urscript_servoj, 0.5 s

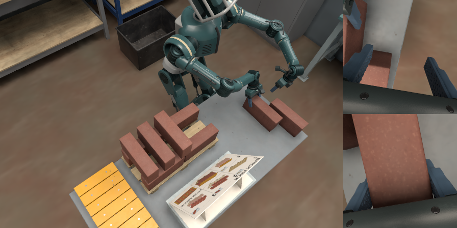R joints 77 -5 -111 75 -125 73 105, 483 75 86, 42 -8 -90, -20 -98 0, 67. L joints 82 27 -91 64 -89 93 -155, 540 198 180, -21 4 -98, 20 98 -1, 78. Torso joints 391. Base. Camera 641 -1033 1536, -30 41 -86, 76 65 4
servoj([1.3393, -0.0935, -1.9337, 1.3082, -2.1855, 1.2684, 1.8301]) # right
rq_move(100) # right
servoj([1.4264, 0.4747, -1.5869, 1.1119, -1.5561, 1.6282, -2.7027]) # left
rq_move(74) # left
set_torso([0.391])
set_base([0.000, 0.000, 0.0000])

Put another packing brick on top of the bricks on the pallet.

servoj([1.3238, -0.1227, -1.9443, 1.5154, -2.2302, 1.3992, 2.0253]) # right
rq_move(123) # right
servoj([1.4188, 0.2421, -1.5777, 1.0374, -1.5515, 1.6250, -2.5361]) # left
